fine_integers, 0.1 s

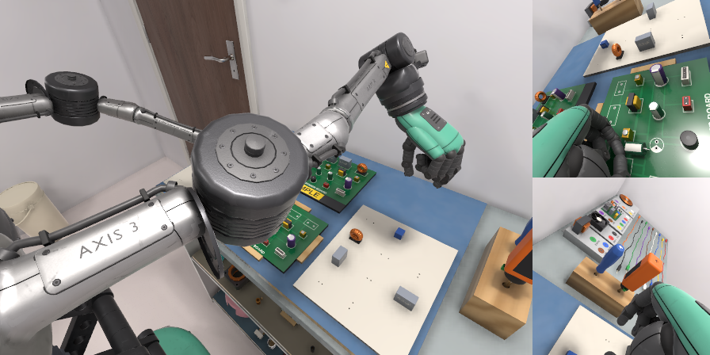R 666 -351 209, 0 0 -100, -1 -100 0, 21, tips 15 21 124, 15 71 125, 7 44 74, -10 40 66, -21 39 59. L 534 -52 20, -7 -6 -100, -57 82 -1, 0, tips 17 -40 105, 19 -52 107, 7 -44 70, -9 -40 62, -21 -40 55. Base. Camera 216 -425 551, 51 57 -64, 69 -72 -10
66585,-35140,20877,-31401,178,30,2118,1519,2132,12431,1528,7136,12547,669,4362,7403,-983,3991,6587,-2119,3922,5939,53367,-5203,1970,9101,-29192,486,0,1702,-4003,10546,1922,-5185,10691,674,-4353,6957,-950,-4023,6169,-2058,-3971,5513,0,0,0

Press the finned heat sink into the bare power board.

66577,-35132,20884,-31402,178,28,2128,1515,2160,12426,1522,7127,12548,666,4364,7414,-988,4019,6544,-2074,3926,5896,53612,-5078,3045,9107,-29194,491,1142,1709,-2763,10748,1746,-6621,10762,671,-4314,7171,-951,-4028,6564,-2044,-3883,5907,-12,-6,2
